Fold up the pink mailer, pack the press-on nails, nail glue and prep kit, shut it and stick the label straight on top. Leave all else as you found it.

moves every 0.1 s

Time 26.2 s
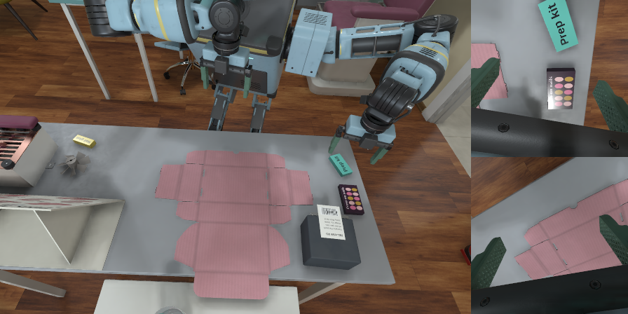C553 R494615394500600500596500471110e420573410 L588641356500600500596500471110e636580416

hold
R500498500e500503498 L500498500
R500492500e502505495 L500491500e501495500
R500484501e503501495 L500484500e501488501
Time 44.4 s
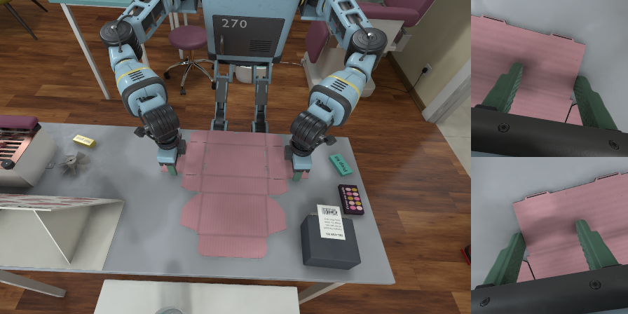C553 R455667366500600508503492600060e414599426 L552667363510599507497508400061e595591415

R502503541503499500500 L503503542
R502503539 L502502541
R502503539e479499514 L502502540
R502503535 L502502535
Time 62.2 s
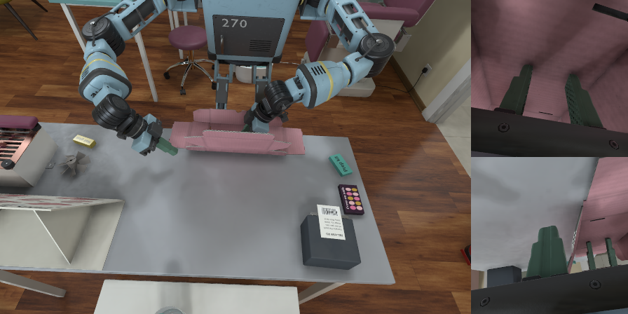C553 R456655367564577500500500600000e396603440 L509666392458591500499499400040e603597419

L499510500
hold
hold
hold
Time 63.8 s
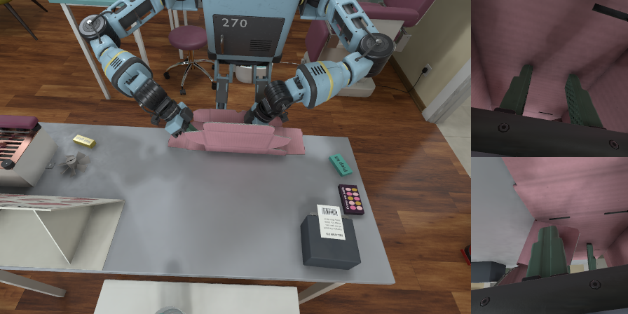C553 R476660386564576487505514599000e389606449 L509666392458591500499499400040e602597419

R527504499495499500500e509502490
R527506494494499500500
R524509488494500501500
R520511485495500500500
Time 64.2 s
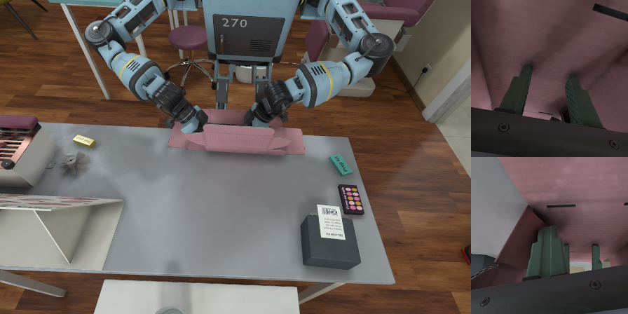C553 R488663383564574481504522597000e394608444 L509666392458591500499499400040e602597419

R511508490497500500500
R500501497
R485489508
R470477516
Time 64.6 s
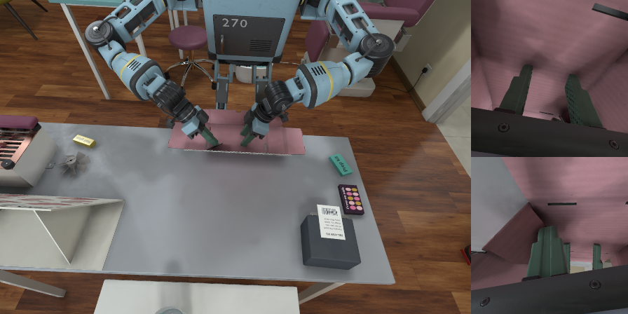C553 R485660384564574479504524597000e394609444 L509666392458591500499499400040e602597419

R469475514
R475479509
R479481506
R479483507501500500500
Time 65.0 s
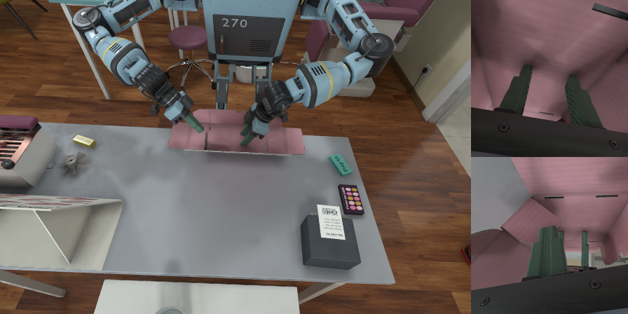C553 R474650389564574479504524597000e385602452 L509666392458591500499499400040e602597419

R480487511508500499500
R481492517515500499500e492489507
R478496527516500499500e489488514
R474499537514500499500
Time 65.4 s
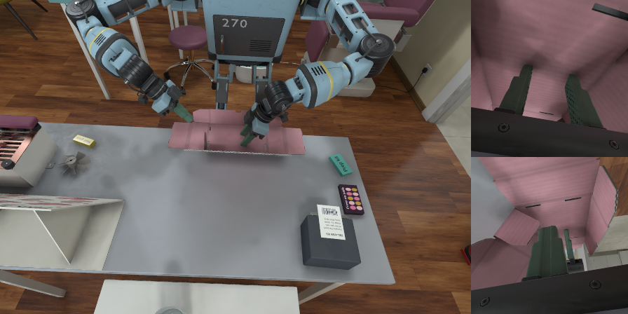C553 R464647398564576493505505600000e380598458 L509666392458591500499499400040e603597419

R473503543508500499500
R476508544
R488513538
R501518530
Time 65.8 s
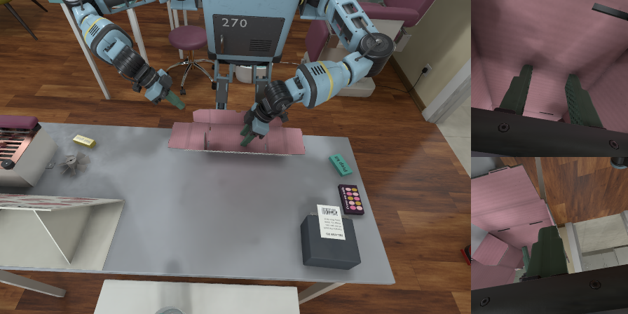C553 R456651417565576497505500600000e372594474 L509666392458591500499499400040e602597419

R513524519
R520528510
R523528502
R522524494e511515478
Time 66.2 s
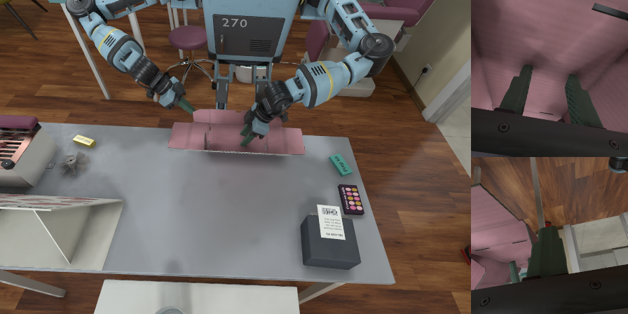C553 R465662421565576497504500600000e373599472 L509666392458591500499499400040e602597419

R514514482
R505502473
R503496472
R506495474
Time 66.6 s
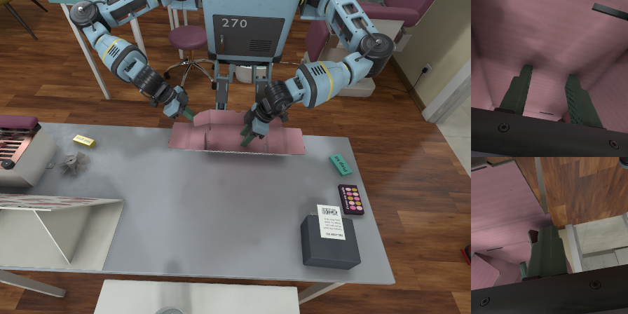C553 R469663410565576497504500600000e378602464 L509666392458591500499499400040e603597419

R511495476
R516496479500500500500
R522498484
R525500489
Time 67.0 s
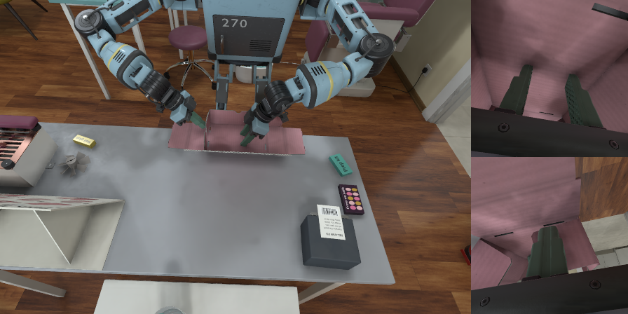C553 R477662403565576497504500600000e384605455 L509666392458591500499499400040e603597419

R527502496
R527504503e512504486
R525506510e509503490
R521507513
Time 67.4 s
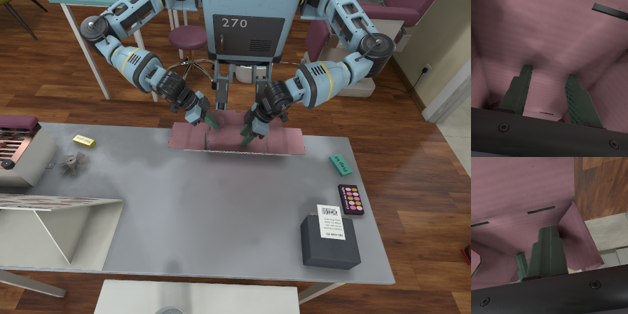C553 R488663406565576497504500600000e389607449 L509666392458591500499499400040e602597419

R512506510
R501501502
R483489492
R468479485
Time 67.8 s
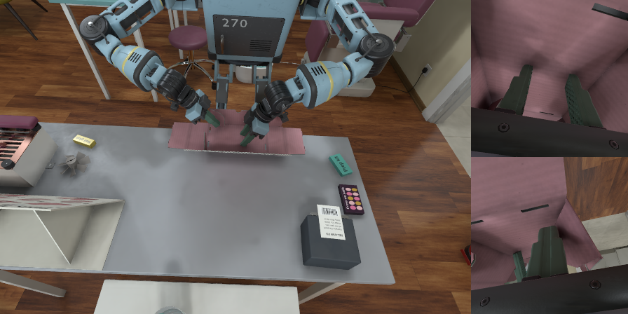C553 R486661405565576497504500600000e389607449 L509666392458591500499499400040e602597419

R468477489
R475481495
R479483498
R480484498
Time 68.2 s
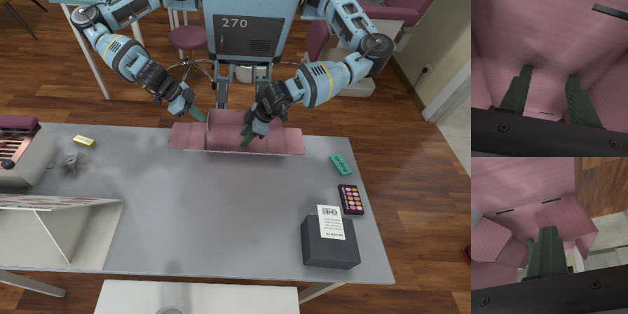C553 R474652403565576497504500600000e383601455 L509666392458591500499499400040e602597419

R488490499
hold
R500500499
hold
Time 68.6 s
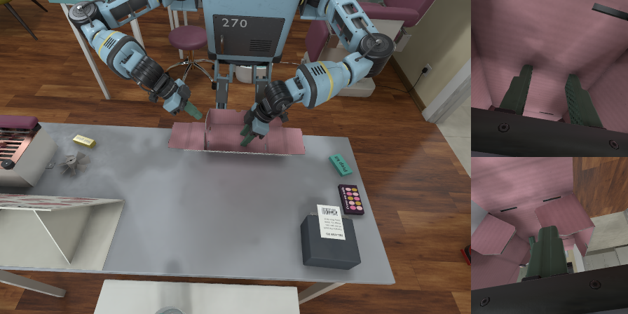C553 R473650403565576497504500600000e381600457 L509666392458591500499499400040e602597419

R497500499
R482497505
R467495512500501500500
R460499516500505498500
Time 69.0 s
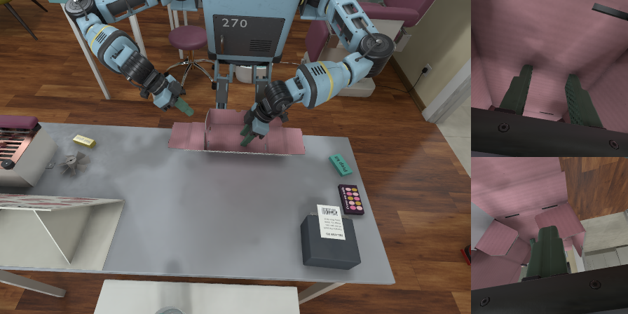C553 R463648406565576496506501600000e377598463 L509666392458591500499499400040e602597419

R461505517499509495500
R467512514498512494500
R473516511498514494500
R475518509498515493500
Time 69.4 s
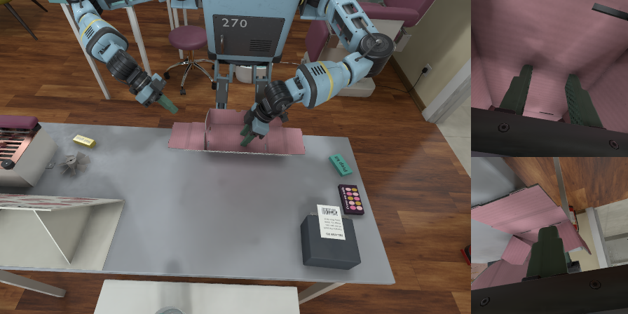C553 R449654412569570481525502597000e370592481 L509666392458591500499499400040e602597419

R476519509498515492500
R478524509499515493500
R482530507499514494500
R495537500499509496500
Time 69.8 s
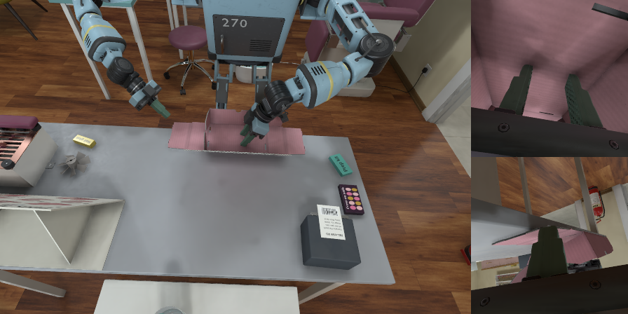C553 R440665416570562464546500589000e368589491 L509666392458591500499499400040e602597419

R508542495e505522483
R518531490
R522516486
R523507486
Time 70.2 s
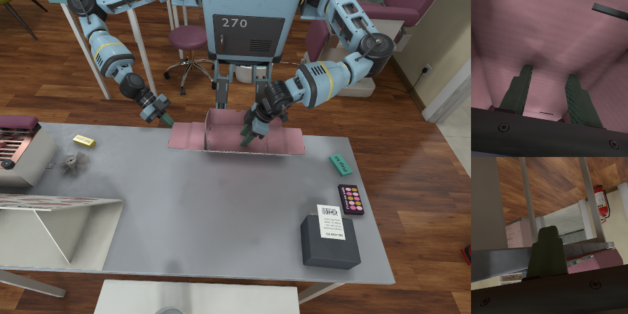C553 R449676411570561464546499589000e370599482 L509666392458591500499499400040e602597419

R520500487
R510490492
R500482497
R498478500
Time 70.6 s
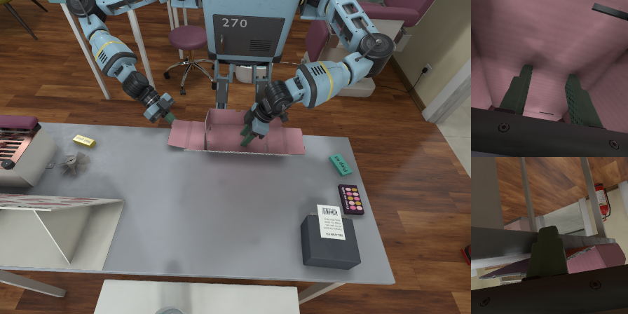C553 R452671409570561463547500589000e371598479 L509666392458591500499499400040e602597419

R500476499
R504475499501499501500
R506476498502497503500
R509476497502495505500
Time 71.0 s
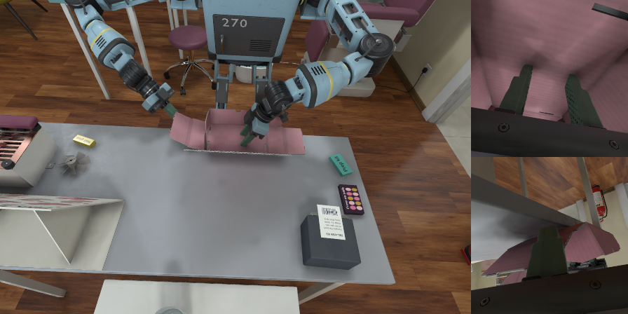C553 R454660409569564467544500590000e370593480 L509666392458591500499499400040e602597419

R512476497503495506500e501491489
R515478497503495506500
R517480496503494506500
R518483497503495505500
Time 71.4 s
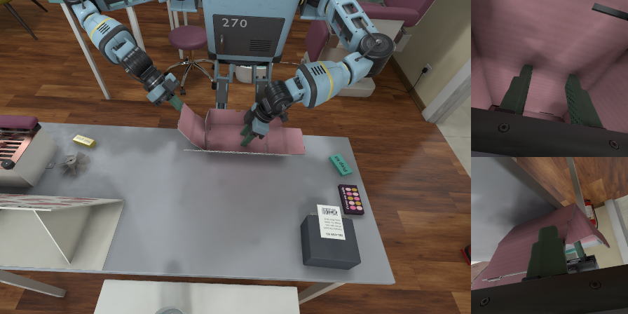C553 R461650408565572475536500593000e371591474 L509666392458591500499499400040e602597419

R519485497502497504500
R512491498501498502500
R502499499
R487512500
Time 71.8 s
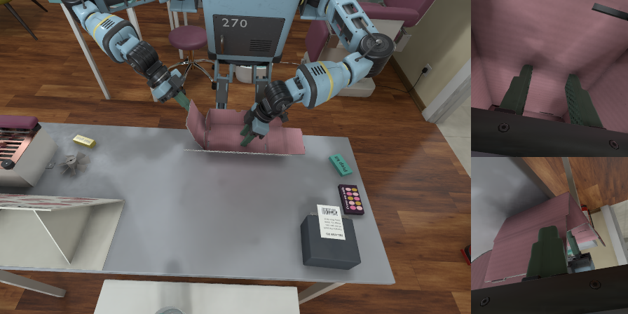C553 R464647408563574477534500594000e373590469 L509666392458591500499499400040e602597419

R475522500
R473529501
R475529500500501500500
R474511499503505502500
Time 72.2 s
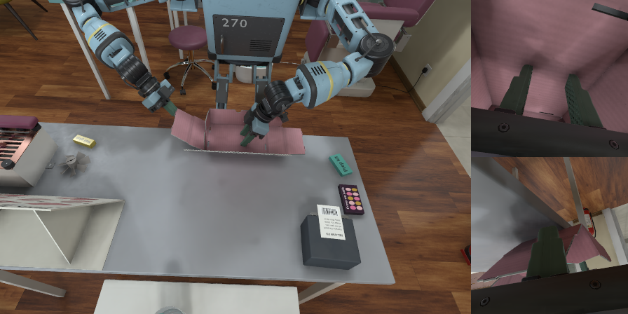C553 R453659408563574477535499594000e371592475 L509666392458591500499499400040e602597419

R472490497506510504540
R480475493509516506540
R491469490512521507540
R504467487513523508536
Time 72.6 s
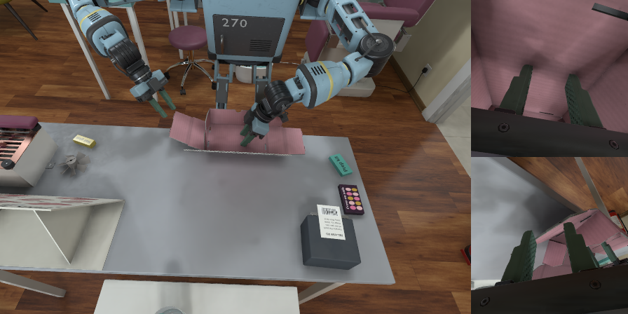C553 R446647405549583474559491580041e370588478 L509666392458591500499499400040e602597419

R516471486513523509540e510492464
R526477485513523509540e517492451
R533483485513524508500e525494443 L500509501501500500460
R540491485513524508500e535496437 L503498500
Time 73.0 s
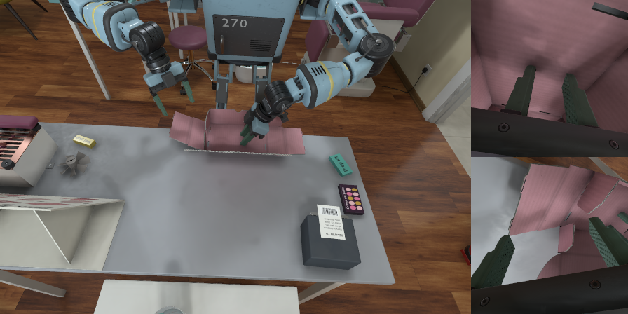C553 R459638400528594478584488552088e378585458 L510666392458591500499500400024e603597419

R546499486513524508500e545496435 L508483498
R549501488513523508500 L513464495e514477501
R550502490513523508500 L519455495500501501500e521474504
R549505489512522507500 L527460494500501503500e529481510
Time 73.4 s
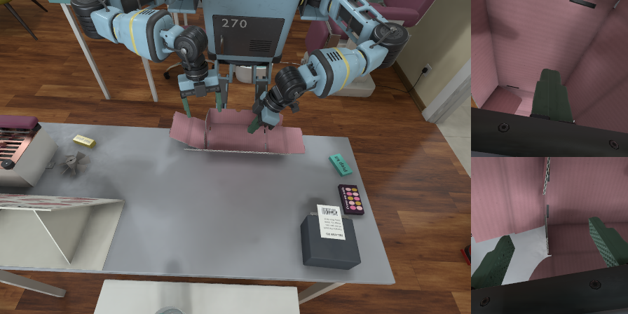C553 R480638395509599490598493518088e401583432 L516651390457590500499500400000e609590420

R547510489511521507500 L536470493500501505500
R540523491508516506500 L543480491500501507500
R531537494505509503500 L548490491501501509500
R521546495502504501500 L549496490501501509500
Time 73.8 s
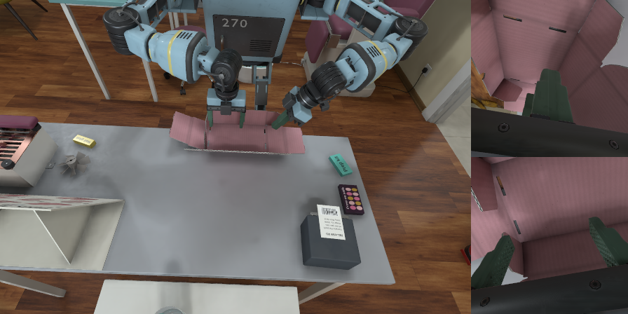C553 R496650391500600501600500497088e423587420 L536644387447585501497500400000e626589429

R515548496 L547499486500501508500e530505524
R509540497e512519499 L543505479500501508500e519506517
R505527499e507511500 L537511472501501507500
R502520499 L524517464501500505500
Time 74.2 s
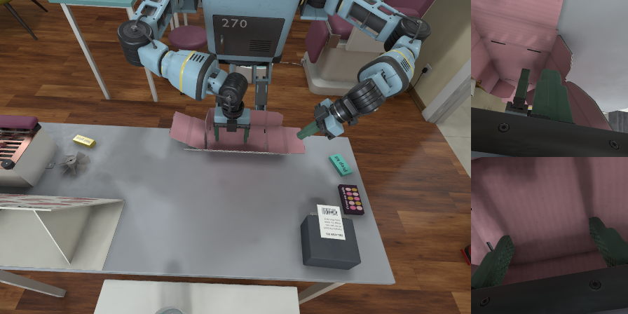C553 R500666390500600500600500497088e430596420 L554647376438578503496500400000e634592437

R501520500 L508523460500500503500
R500513500 L497523463
R499512500 L492520469500500500500
L493513480
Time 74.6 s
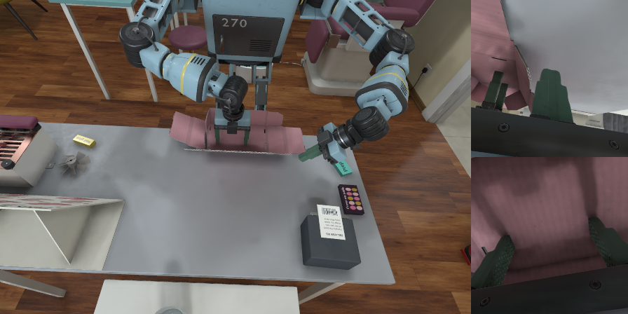C553 R500667390501600500600499497087e431597420 L553655362436577503496501400000e623599430

hold
hold
L500500498
hold
L499501498
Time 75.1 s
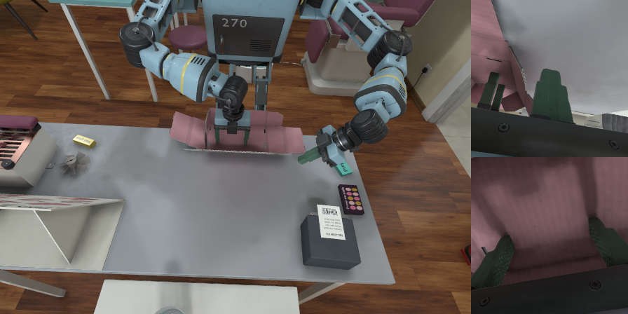C553 R500667390501600500600499497087e431597420 L553655361436577503496500400000e621599428

L492508501
R499512500 L483517505
L478522506e492507498
L478522507
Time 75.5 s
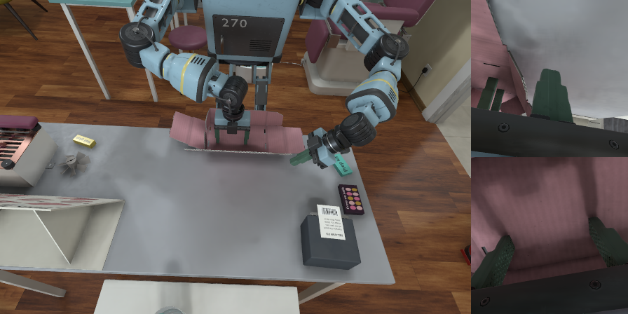C553 R500667390501600500600499497087e431597420 L547661363436577503496500400000e619602428

L485512518499500500500
L494502533498500500500
L497492531496500501500
L494488520495500501500
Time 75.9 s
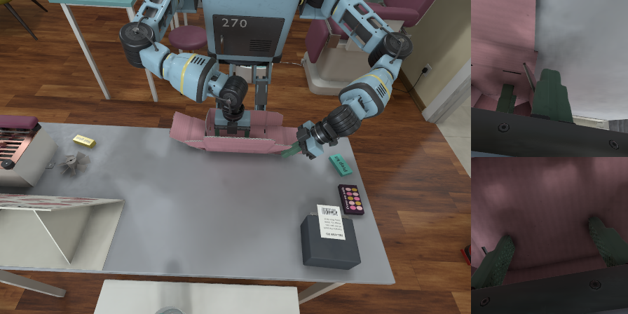C553 R500667390501600500600499497087e430597420 L543663375436577500496496400000e626602432

L488488512495500500500e509489503
L483490510495500500500
L477494509495500501500
L474499506495500501500
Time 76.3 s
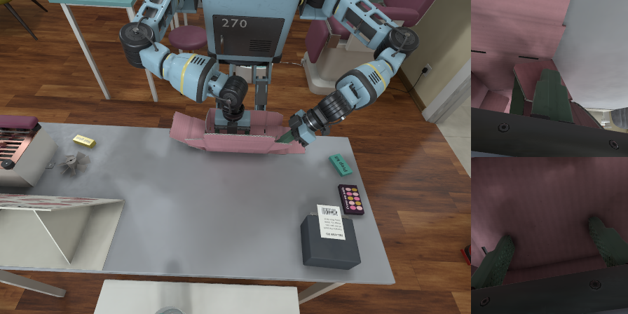C553 R500667390501600500600499497087e430597420 L535658380436576493496488401000e628599433

L473504503494501500500
L473508500494500500500
L474512498495500501500e483504490
L477515494495500501500
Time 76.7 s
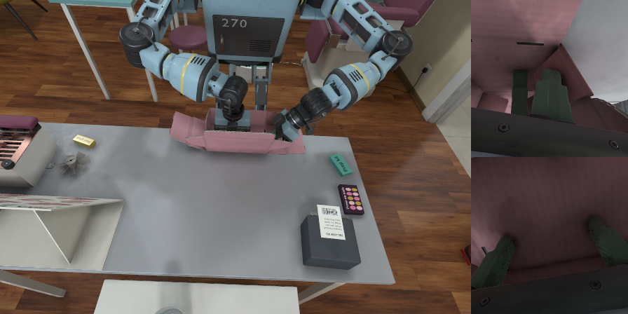C553 R500667390501600500600499497087e431597420 L524661381435575487496479402000e622600429

L486512494496500500500
L496506498
L513491502
L530475506
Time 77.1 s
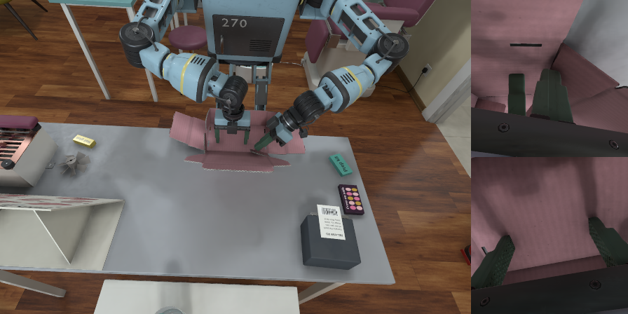C553 R500667390501600500600499497087e431597420 L522662380435575484496476403000e621601429

L533471505
L526477504
L522481502
L521482502
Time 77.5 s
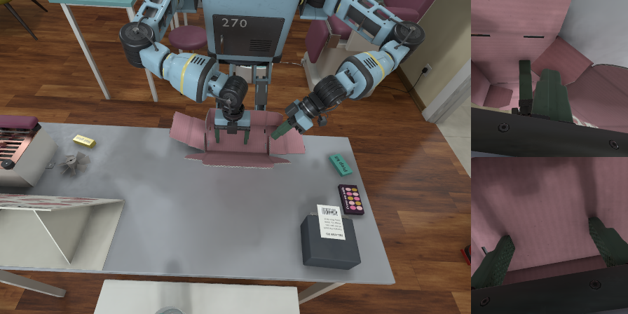C553 R500667390501600500600499497087e431597420 L534651383435575484496475403000e632595436

L519488508505500500500e513490510
L516495515511500499500
L517499521514500499500
L519500525514501500500
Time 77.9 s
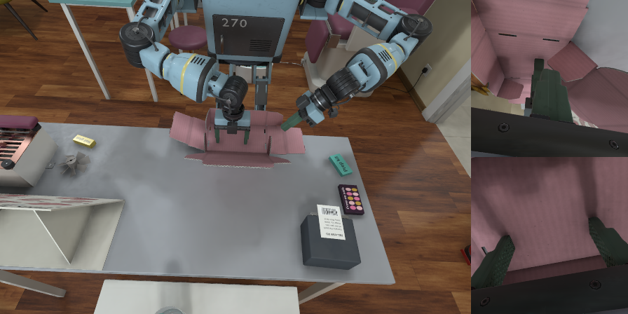C553 R500667390501600500600499497087e431597420 L542647390436577493497488401000e638592441

L522502528511501500500
L524504531507500499500
L525505532
L523506531501500500500e521494530
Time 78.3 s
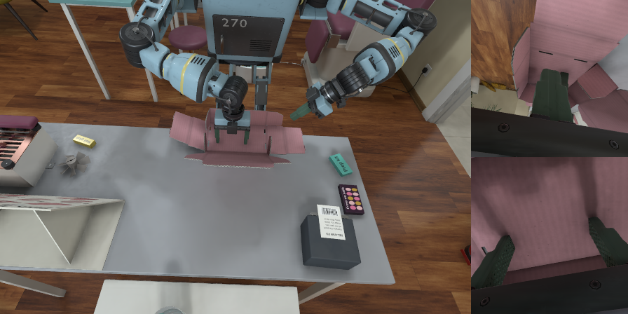C553 R500667390501600500600499497087e431597420 L552648404436577502496500400000e646591451

L514511530
L503517528
L492524522
L483527515
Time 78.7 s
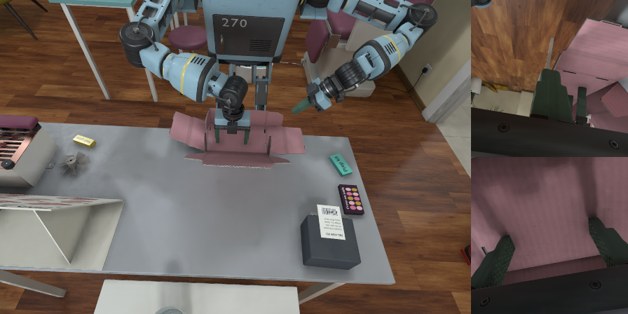C553 R500667390501600500600499497087e431597420 L554655417436577502496500400000e650592459

L477527506
L475525498
L481516486e484509478
L490505475e487502482
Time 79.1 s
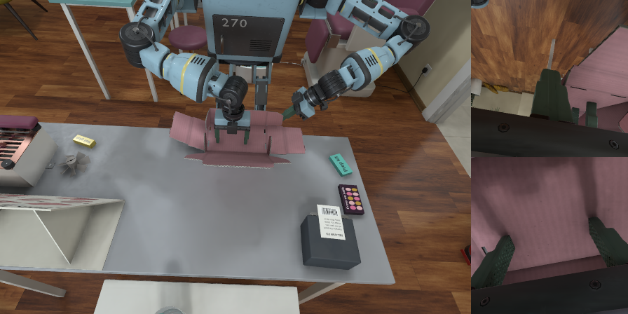C553 R500667390501600500600499497087e431597420 L545664416436577503496500400000e644598450

L493498472e489500485
L491495473
L487495477
L482495480
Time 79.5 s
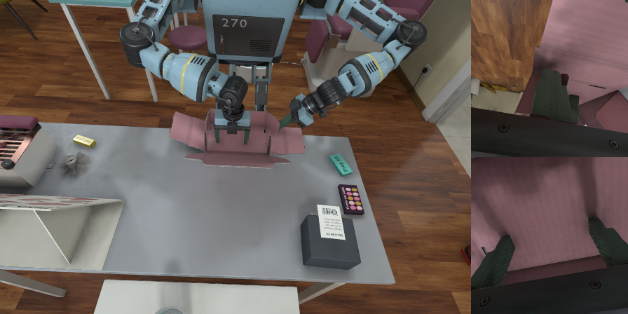C553 R500667390500600500600500497087e431597420 L541663405436577503496500400000e638598443

L478498486
L475500491
L473502498
L473504504e483502486
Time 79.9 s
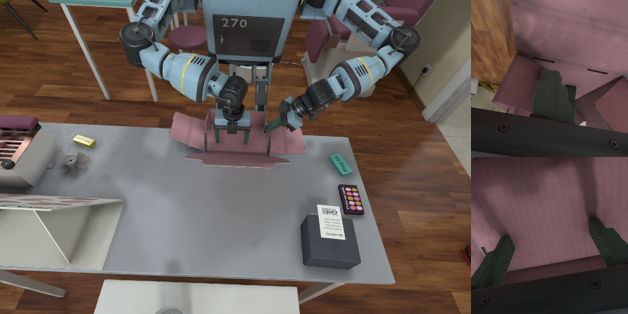C553 R500667390500600500600500497087e431597420 L530662401436577502496500400000e631600436

L476506511e486502489
L479507516e489504493
L487506512e494503496
L496502503
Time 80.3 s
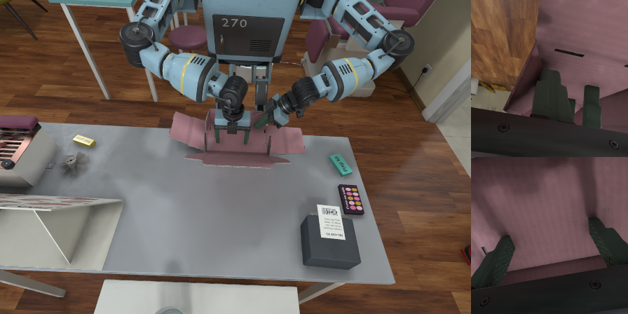C553 R500667390501600500600499497087e431597420 L521664407436577502496499400000e626601432

L513492492
L528481482
L531477483
L525480492
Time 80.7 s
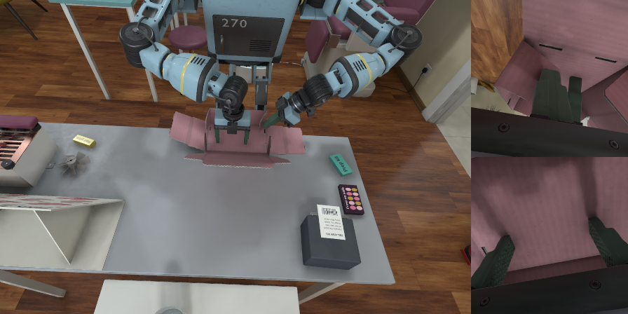C553 R500667390501600500600499497087e430597420 L530658402436577502496500400000e632597436

L521482495
L520484495
L514489496
hold
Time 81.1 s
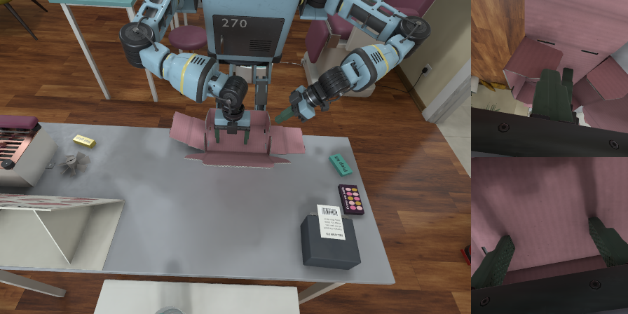C553 R500667390501600500600499497087e430597420 L539650401436577502496500400000e638594441

hold
hold
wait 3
L500502498
hold
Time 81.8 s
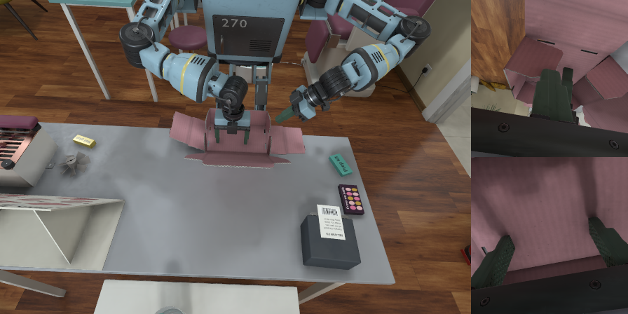C553 R500667390501600500600499497087e430597420 L538651401436577502496500400000e637594441

hold
hold
L518497505e513493513
L535494511500499501500e525490528
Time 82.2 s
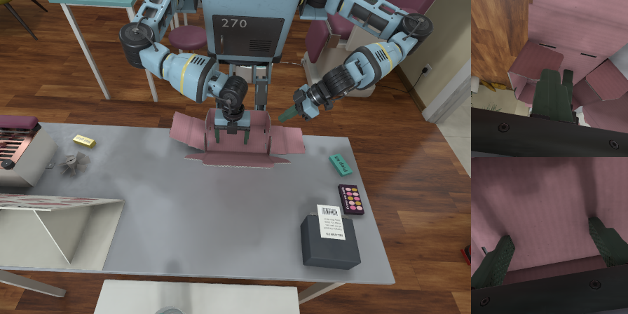C553 R500667390501600500600499497087e431597420 L544649403436577502496500400000e640593443

L542498513500495503500
L541506512500491504500
L534512509499488505500
L527516507499486507500
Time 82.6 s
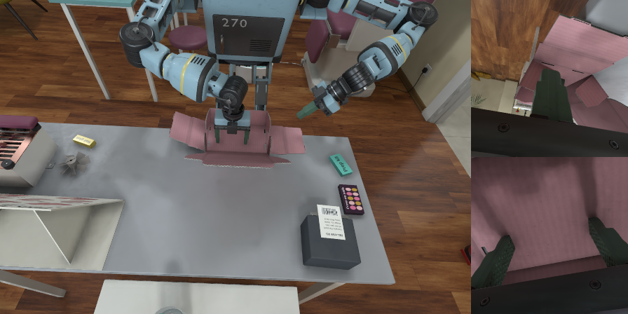C553 R500667390501600500600499497087e430597420 L560652408431572491512499401000e651591461

L526518506499484507500
L525519506499484507500
L522523505499485507500
L518529504499486507500
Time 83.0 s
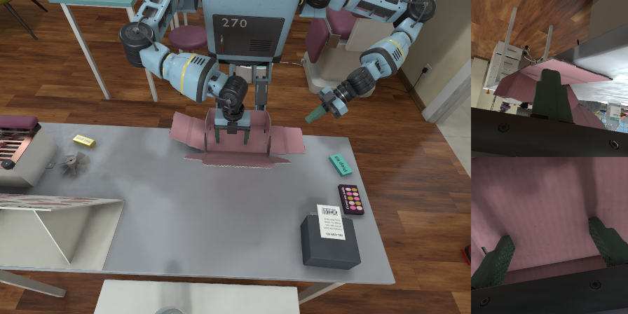C553 R500667390501600500600499497087e430597420 L570661412428564473535499406000e656591475

L506537500499491504500
L492542496500496501500
L481531491e488518474
L477518489e487510471
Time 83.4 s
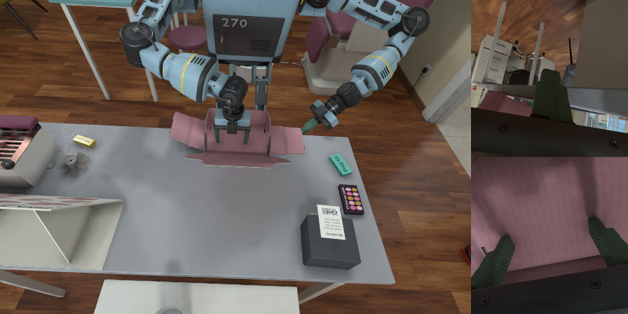C553 R500667390501600500600499497087e430597420 L565676410428562468540500408000e654598470

L476507488e488502471
L478501489e488497472
L488490492e495490484
L498481496e503486499
